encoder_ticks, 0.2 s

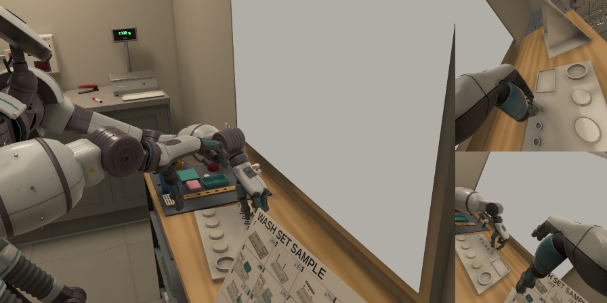R joints 117 102 -83 132 99 -30 -4, 568 -373 349, 39 25 -88, 75 46 47, 119, tips 21 -14 152, 30 130 154, 6 130 155. L joints 81 20 -58 93 57 -68 -1, 749 -119 85, 1 -3 -100, -51 86 -3, 8, tips 22 -38 153, 24 -78 155, 9 -55 87. Torso joints 436. Base. Camera 488 -1261 762, 16 92 -36, 98 -19 -5
3377,3212,1103,3547,3172,1707,1999,119,21,-14,152,30,130,154,6,130,155,2974,2275,1390,3109,2693,1269,2038,8,22,-38,153,24,-78,155,9,-55,87,436,0,0,2048

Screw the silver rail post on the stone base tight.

3377,3213,1103,3547,3172,1707,1999,119,21,-14,152,30,130,154,6,130,155,2974,2275,1390,3110,2693,1269,2038,0,24,-56,149,26,-61,151,9,-55,86,436,0,0,2048
